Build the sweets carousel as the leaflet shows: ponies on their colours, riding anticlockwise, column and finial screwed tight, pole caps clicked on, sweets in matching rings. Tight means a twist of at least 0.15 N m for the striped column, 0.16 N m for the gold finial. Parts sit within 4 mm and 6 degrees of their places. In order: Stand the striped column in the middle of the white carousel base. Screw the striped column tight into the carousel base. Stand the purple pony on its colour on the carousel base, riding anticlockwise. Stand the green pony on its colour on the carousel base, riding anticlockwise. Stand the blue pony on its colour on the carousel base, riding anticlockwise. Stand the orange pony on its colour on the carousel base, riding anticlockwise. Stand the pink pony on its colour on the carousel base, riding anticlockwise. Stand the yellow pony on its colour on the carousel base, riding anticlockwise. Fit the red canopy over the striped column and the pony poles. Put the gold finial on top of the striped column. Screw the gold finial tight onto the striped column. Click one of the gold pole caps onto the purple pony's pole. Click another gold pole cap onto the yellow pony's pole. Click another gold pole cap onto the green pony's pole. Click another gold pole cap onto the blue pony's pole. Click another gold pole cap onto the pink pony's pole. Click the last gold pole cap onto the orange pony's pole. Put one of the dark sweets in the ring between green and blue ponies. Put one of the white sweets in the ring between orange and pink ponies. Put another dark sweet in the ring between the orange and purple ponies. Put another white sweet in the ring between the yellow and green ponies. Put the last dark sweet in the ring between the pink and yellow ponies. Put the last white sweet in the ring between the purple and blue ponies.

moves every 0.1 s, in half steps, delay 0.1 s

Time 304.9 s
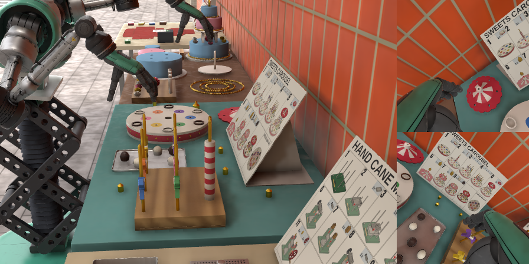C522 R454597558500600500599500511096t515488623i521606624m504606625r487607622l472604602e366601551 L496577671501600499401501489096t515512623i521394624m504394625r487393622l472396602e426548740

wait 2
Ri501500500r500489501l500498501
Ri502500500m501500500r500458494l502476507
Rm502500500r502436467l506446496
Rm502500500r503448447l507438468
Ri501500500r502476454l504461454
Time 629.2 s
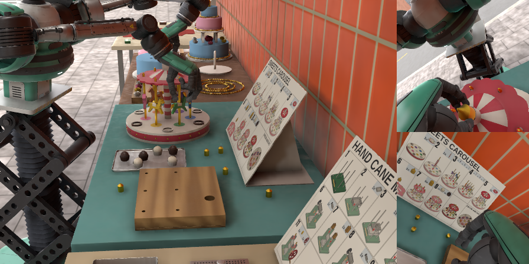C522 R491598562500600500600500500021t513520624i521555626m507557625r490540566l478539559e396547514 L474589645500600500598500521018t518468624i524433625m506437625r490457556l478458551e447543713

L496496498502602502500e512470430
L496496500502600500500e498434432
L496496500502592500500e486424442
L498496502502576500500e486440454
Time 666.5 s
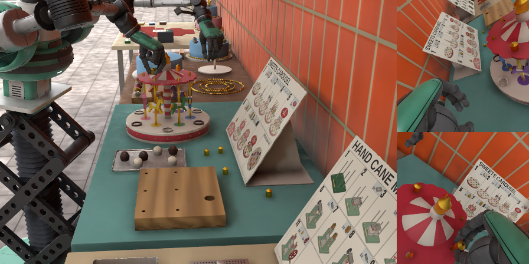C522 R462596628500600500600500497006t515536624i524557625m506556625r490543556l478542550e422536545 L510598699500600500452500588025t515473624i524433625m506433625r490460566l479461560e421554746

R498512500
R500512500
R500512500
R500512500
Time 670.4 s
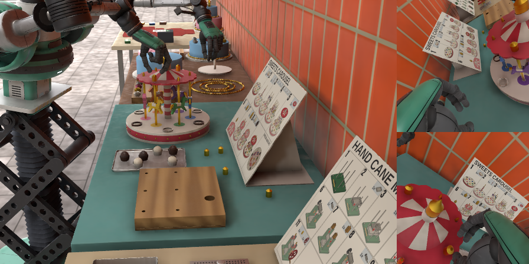C522 R466594625500600500600500491032t515525623i524572625m506571625r490540565l478539559e421536543 L510598699500600500452500588025t515473624i524433625m506433625r490460566l479461560e421554746

R574558426500528500500
R576564424500528500500
R574562426500528500500
R574562426500528498500
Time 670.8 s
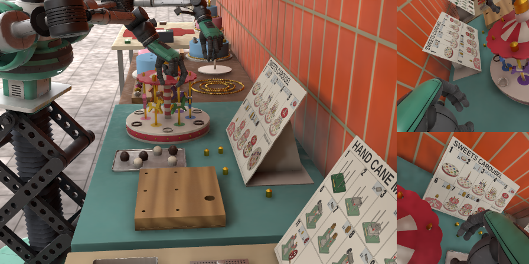C522 R478601613499600500597501475039t515520624i524573625m506574625r490540566l478539560e421541540 L510598699500600500452500588025t515473624i524433625m506433625r490460566l479461560e421553746

R574562426498528498500e508530502
R574562428498528498500e510528508
R572568432500528498500
R566574436500528498500
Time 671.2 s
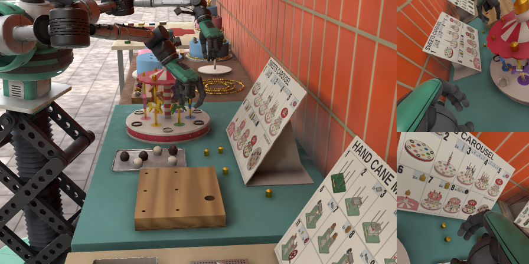C522 R493614598499600500590501457039t515520624i524573625m506574625r490540566l478539560e422548540 L510598699500600500452500588025t515473624i524433625m506433625r490460566l479461560e421554746

R552588448500526498500
R538596462500526498500
R522584480500520498500e516542532
R510560492498514498500
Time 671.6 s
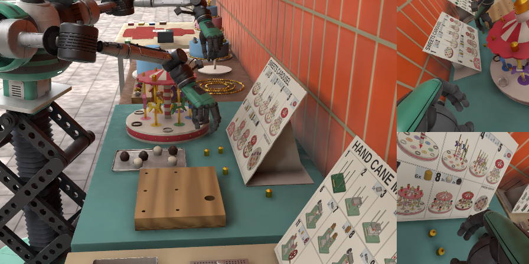C522 R506632585499600500580501439039t515520624i524573625m506574625r490540566l478539560e425558544 L510598699500600500452500588025t515473624i524433625m506433625r490460566l479461560e421554746

R502530500
R498510502500502498500
R498500500
hold
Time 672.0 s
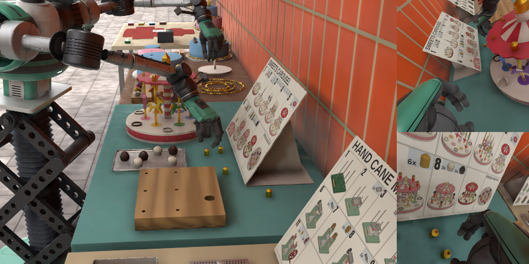C522 R507641584499600499576500435039t515520624i524573625m506574625r490540566l478539560e427562548 L510598699500600500452500588025t515473624i524433625m506433625r490460566l479461560e421554746

R500500500
R498504504t500505500i500496500m500495500
R496516510t500511500i500490500m500489500
R494528514t500512500i500489500m500488500
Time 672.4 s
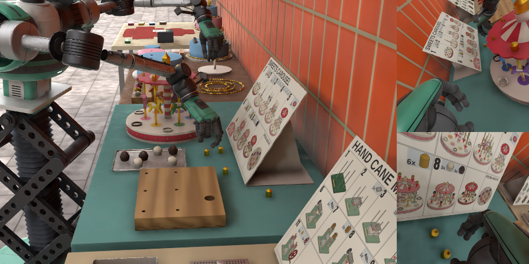C522 R507641584500600500576500434038t515520624i524573625m506573625r490540566l478539560e427562548 L510598699500600500452500588025t515473624i524433625m506433625r490460566l479461560e421554746

R494540512t500511500i500488500m500488500
R496540508t500503500i500495500m500494500
R498534504t500502500i500496500m500496500
R500520500t500499500i500499500
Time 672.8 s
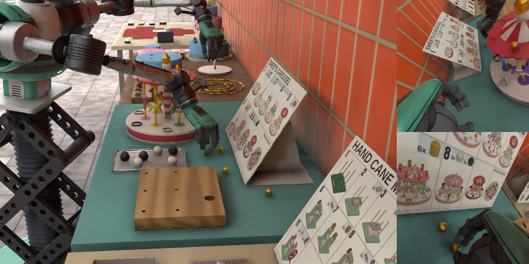C522 R506647586500600500576500435013t515532624i524561625m506560626r490540566l478539560e427566550 L510598699500600500452500588025t515473624i524433625m506433625r490460566l479461560e421554746

Rt501510497i499494498m500494497r500500499l501500499
Rt502522492i498489496m499489495r500500497l501500497
Rt503527489i497487495m499488493
Rt503523490r500500497
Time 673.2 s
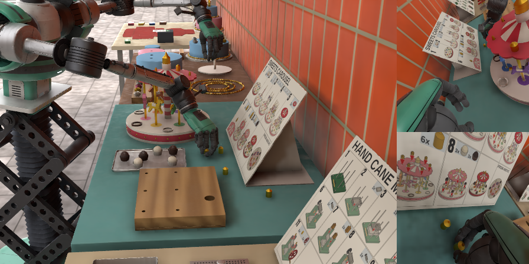C522 R506651587500600500576500435007t515535624i524558625m506556624r490540565l479539559e427568551 L510598699500600500452500588025t515473624i524433625m506433625r490460566l479461560e421554746

Rt503521492m499489495r500500497l501500497
Rt503519493m499490495
Rt502517494i498488496m500491496r500500497
Rt502515495i499491497m501492497r500500497l500500498
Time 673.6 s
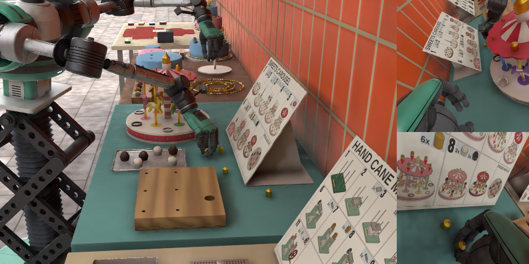C522 R506651587500600500576500435006t515536623i523558625m505556624r490540561l479539555e427568551 L510598699500600500452500588025t515473624i524433625m506433625r490460566l479461560e421554746

R500490500t502512496i499493497m501494497l500500498
R500472500t502511497i499494498m500495498r500501497l500500498
R498448504500496500500t501508497i499495498m499496498l500501498e498466486
R492424512500484500500t501508498e494452476
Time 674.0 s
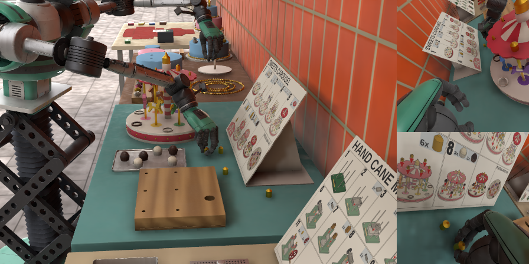C522 R506648587500600500576500435007t515535624i524557625m507556625r490540558l479539553e427567550 L510598699500600500452500588025t515473624i524433625m506433625r490460566l479461560e421554746

R484410528500472500500t501507498r499501499e490446470
R474406546500466500500t502509497l500501499e488446474
R464414558500464502500t502510497r499501499
R462414564500466502500t502511497i498494498m500495498r500502499l500501499
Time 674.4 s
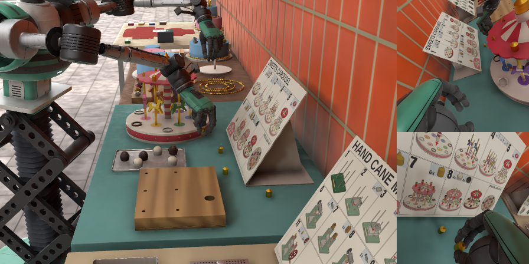C522 R503632592500600500585500447007t514534624i524557625m506556625r490541557l479541552e426557545 L510598699500600500452500588025t515473624i524433625m506433625r490460566l479461560e421554746

R462416566500466502500t502512497
R462414568500464502500e492456496
R462416568500464500500i499493498e492458498
R462416566500464500500t501509497i499494498e494460504
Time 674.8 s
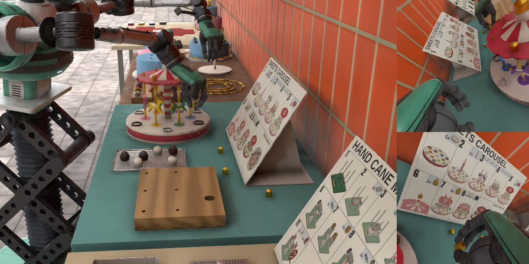C522 R495615605500600499595500469007t515535624i523558625m506556625r490543556l478542551e424548543 L510598699500600500452500588025t515473624i524433625m506433625r490460566l479461560e421554746

R462416566500464502500t501507497i499495498m500496498e494462506
R462414566500464502500t501506498i499496499m500497499e496462508
R462424568502466502500t501505499e496468512
R462438566502466500500t501509498i499495499m500496499l500500501
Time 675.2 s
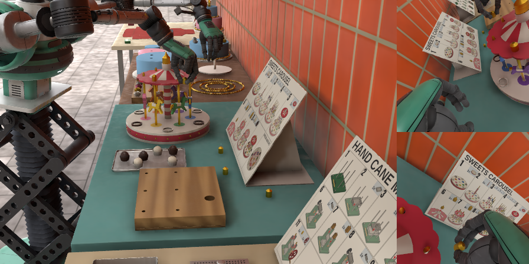C522 R489600616500600499600500491007t515534624i524557625m506556625r490543556l478542551e423540544 L510598699500600500452500588025t515473624i524433625m506433625r490460566l479461560e421553746

R468466554500472500500i499494498m500496498
R482498532500480500500t501508497i499495498
R492522512500488502500t501505499i499497499m500497499
Rt501504499m500498499r500499501
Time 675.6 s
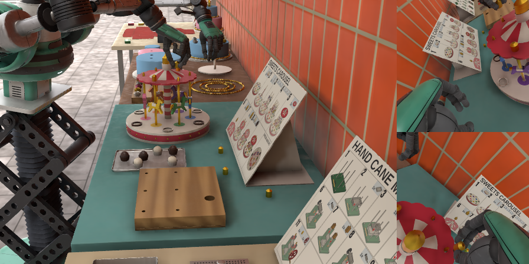C522 R482590629500600499599500513007t515534624i524557625m506556625r490543556l478542551e423537547 L510598699500600500452500588025t515473624i524433625m506433625r490460566l479461560e421554746

Rt501505499r500499502l501499501
hold
R500500500t501504499m500499499r500500502l501499502
Rt501506498m500498499r500499502
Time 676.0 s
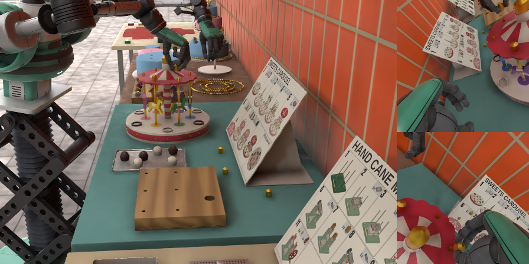C522 R482593629500600499599501516008t515534624i523557625m506556625r490542558l478541552e423538546 L510598699500600500452500588025t515473624i524433625m506433625r490460566l479461560e421554746

R502504500t502513496i499493498m499495498
R506506502t503521492i498489496m499490496r499500500
R508508502t503524491i498487495m499489495r500501498l500501499
R506510502i497486494m500488494l500501498
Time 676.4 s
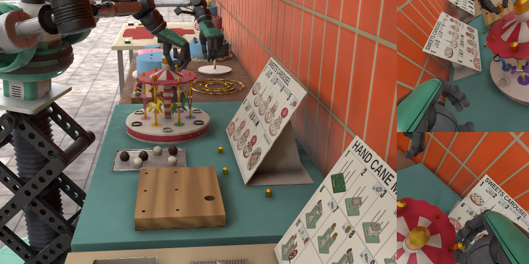C522 R482593629500600499599501516006t515535624i524557626m506556625r490541559l479540554e423539547 L510598699500600500452500588025t515473624i524433625m506433625r490460566l479461560e421554746

R502512500r500501498
R500512500r500501498
R500510498t503523490l500501499
R500510500
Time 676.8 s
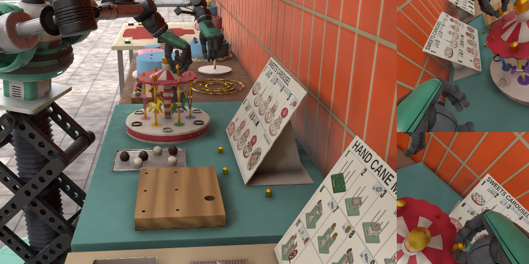C522 R483596629500600499599501516006t515535624i524557625m508555625r490543557l478541552e424540547 L510598699500600500452500588025t515473624i524433625m506433625r490460566l479461560e421554746

R500512500
R500512500
R500512500
R498512500
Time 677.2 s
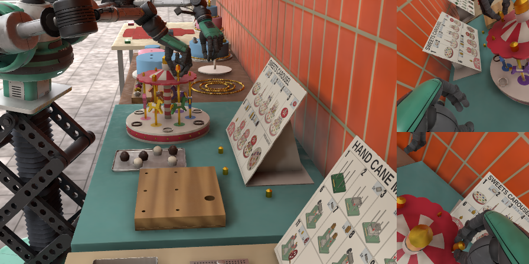C522 R483598629500600499599501516006t515535624i524557625m508555625r490543556l478542551e424541547 L510598699500600500452500588025t515473624i524433625m506433625r490460566l479461560e421554746

R498512500
R500512500
R500512500
R500512500e500500500
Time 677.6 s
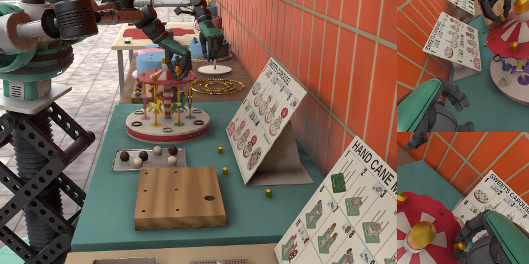C522 R483601629500600499599501516006t515535624i524557625m508555625r490543556l478542551e425542547 L510598699500600500452500588025t515473624i524433625m506433625r490460566l479461560e421554746

R498514500e500498502
R500518498
R500520500
R498524498
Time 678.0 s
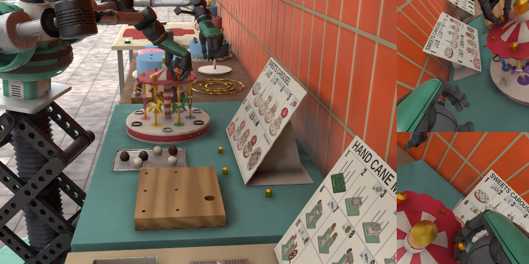C522 R483602629500600500599500516006t515535624i524556625m508555625r490543556l478542551e425542547 L510598699500600500452500588025t515473624i524433625m506433625r490460566l479461560e421553746

R500500500i498488495
R500500500500500502500
hold
hold
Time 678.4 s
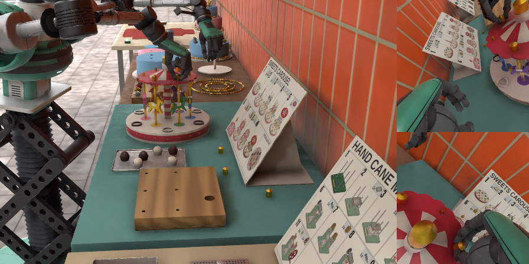C522 R483601629500600500599500516005t515535623i525556625m508555625r490543556l478542551e425542547 L510598699500600500452500588025t515473624i524433625m506433625r490460566l479461560e421554746

hold
hold
Rt502515495i497493497m498493496
Rt500503500i499499500m500499500
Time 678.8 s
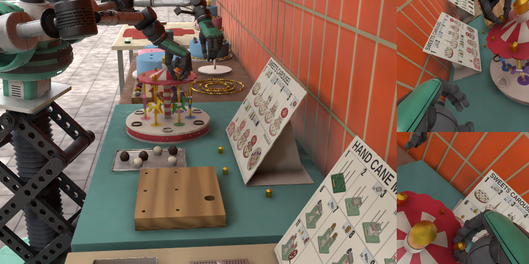C522 R483601629500600500599500515005t515535623i525556625m508555625r490543556l478542551e425542547 L510598699500600500452500588025t515473624i524433625m506433625r490460566l479461560e421554746

R498500500t500499500i500501500m500501500
Rt500499500i501501500m501502500
Rt500498500i501502500m501502500
Rt500498500i500502500m500503500
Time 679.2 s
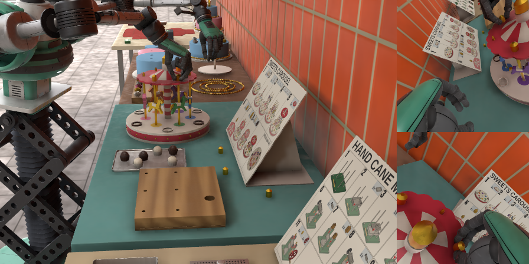C522 R483601630500600500599500516009t515533624i525557625m508557625r490543556l478542551e425542547 L510598699500600500452500588025t515473624i524433625m506433625r490460566l479461560e421554746

Rt500492500i500509500m500510500r500499502l500499502
Rt501490500i500511500m500512500r500497504l500499503
Rt501490500i498511500m499509500r500498507l501498505
Rt501493500i498504500m499503500l501499503
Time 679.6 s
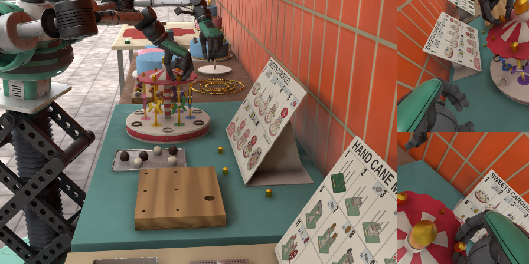C522 R483601629500600500599500516023t515527624i526565625m508565625r490542558l478541553e425542547 L510598699500600500452500588025t515473624i524433625m506433625r490460566l479461560e421554746

Rt500498500i499499500m499499500r500500504l501498504
R500498500t500501500i499500500m499500500r500500504l501499504
R500490500t500512499i499497500m499496499r500500502l500499502
R500474500t501523495i499492498m499491497r500500498l500501499
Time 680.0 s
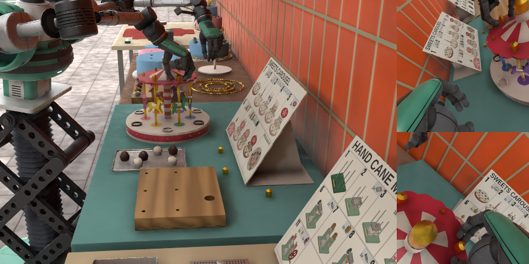C522 R483601629500600500599500516031t515522624i524568625m507568625r490541564l479539558e425542547 L510598699500600500452500588025t515473624i524433625m506433625r490460566l479461560e421554746

R500460498t503532489i499486496m499486494l501500497
R500458498t499495501i501501500m500503501r500500501l500500501
R500468500t499484504i501506502r500500502l500500502
R500484500l500500502
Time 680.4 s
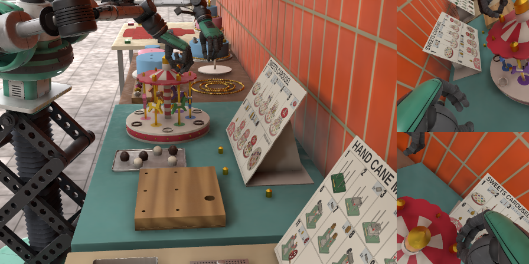C522 R483596629500600500599500515000t517547618i523559623m506557621r490541563l479539557e424540547 L510598699500600500452500588025t515473624i524433625m506433625r490460566l479461560e421554746

Rt499491502r500500501l500500501
Rt500498501
hold
hold
R508500502
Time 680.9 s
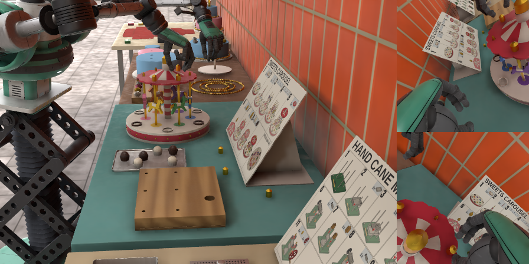C522 R483593629500600500599500515026t515526625i524567625m506567625r490540566l478539559e424539547 L510598699500600500452500588025t515473624i524433625m506433625r490460566l479461560e421554746

R518502504
R524504504
R522504504e506498514
hold
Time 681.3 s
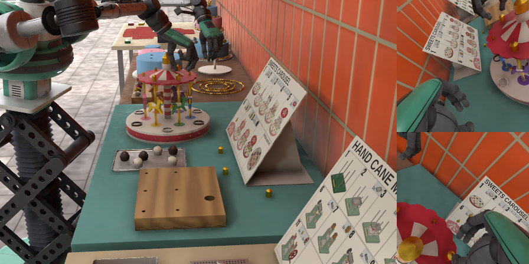C522 R487594630500600500599500515026t515526625i524567625m506567625r490540566l478539559e425540548 L510598699500600500452500588025t515473624i524433625m506433625r490460566l479461560e421554746

R504498502
hold
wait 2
R500502498
R500506498
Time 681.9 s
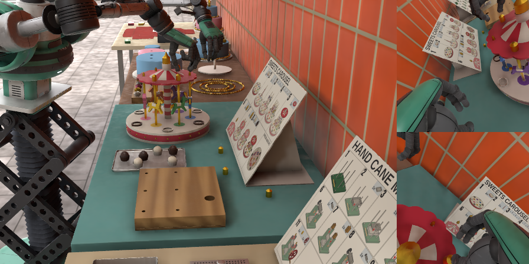C522 R488594630500600500599500516026t515526625i524567625m506567625r490540566l478539559e425539549 L510598699500600500452500588025t515473624i524433625m506433625r490460566l479461560e421554746

R500510500
R500510500
R500510500
R498510500
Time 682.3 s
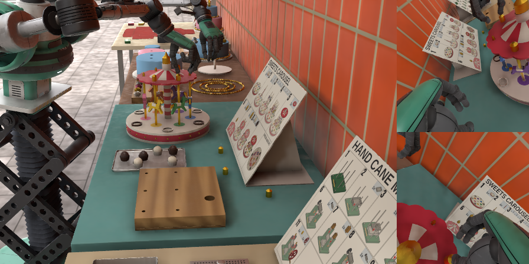C522 R488595630500600500599500516026t515526625i524567625m506567625r490540566l478539559e425540549 L510598699500600500452500588025t515473624i524433625m506433625r490460566l479461560e421554746

R498510500
R498514500
R500516500
R502518500 L502500500
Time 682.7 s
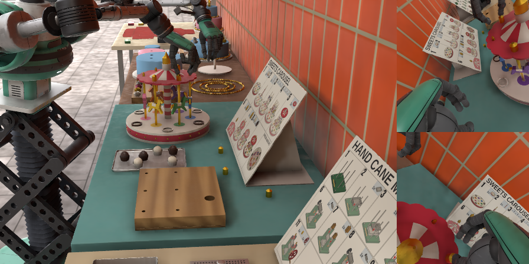C522 R488597630500600500599500515025t515527624i524567625m506567625r490540566l478539559e425541549 L509598699500600500452500588025t515473624i524433625m506433625r490460566l479461560e421553746

R502520500t501499500
hold
R502500500
Rt502498501
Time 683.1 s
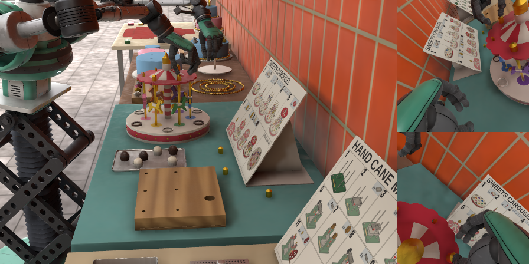C522 R487597630500600500599500516025t514527624i524567625m506567625r490540566l478539559e425541549 L509598699500600500452500588025t515473624i524433625m506433625r490460566l479461560e421553746

hold
hold
hold
hold
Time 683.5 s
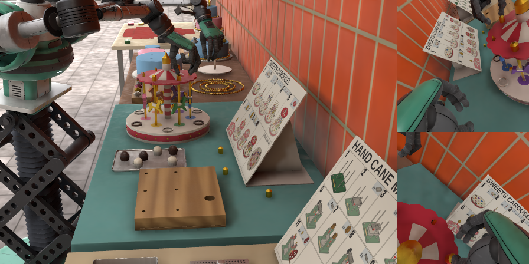C522 R488596630500600500599500516027t515525624i524567625m506567625r490540566l478539559e425541549 L510598699500600500452500588025t515473624i524433625m506433625r490460566l479461560e421554746

R500492498
R498482498
R498476500
R498478500t499501500
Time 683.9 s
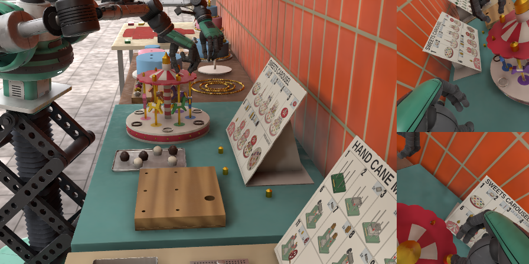C522 R488594630500600500599500515027t516525625i524567625m506567625r490540566l478539559e425541549 L510598699500600500452500588025t515473624i524433625m506433625r490460566l479461560e421554746

hold
hold
hold
hold
hold
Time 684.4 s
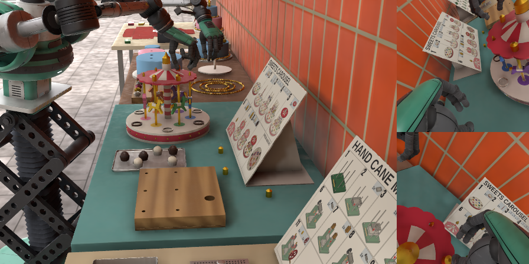C522 R488592630500600500599500515026t515526625i524567625m506567625r490540566l478539559e425540549 L510598699500600500452500588025t515473624i524433625m506433625r490460566l479461560e421554746

R482502498
R468506496
R468520496
R480534498
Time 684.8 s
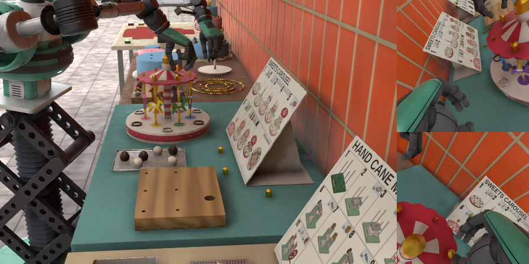C522 R484593630500600500599500515026t515526625i524567625m506567625r490540566l478539559e424540548 L510598699500600500452500588025t515473624i524433625m506433625r490460566l479461560e421554746

R492538500e502510498
R498532500e502508500
R500518500e502504502
hold
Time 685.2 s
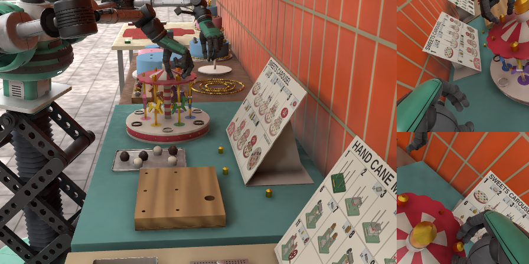C522 R482600630500600500599500515026t515526625i524567625m506567625r490540566l478539559e424542547 L510598699500600500452500588025t515473624i524433625m506433625r490460566l479461560e421554746

hold
hold
hold
Rt500505500i500495500m500496500
hold
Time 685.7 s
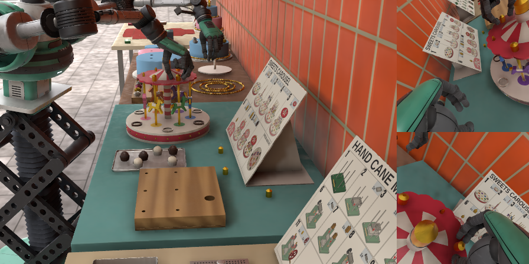C522 R482600630500600500599500516026t515526625i524567625m506567625r490540566l478539559e424542547 L510598699500600500452500588025t515473624i524433625m506433625r490460566l479461560e421554746

Rt500505500i500495500m500496500
Rt500505500i500495500m500495500
Rt500505500i500495500
Rt500505500i500495500m500495500
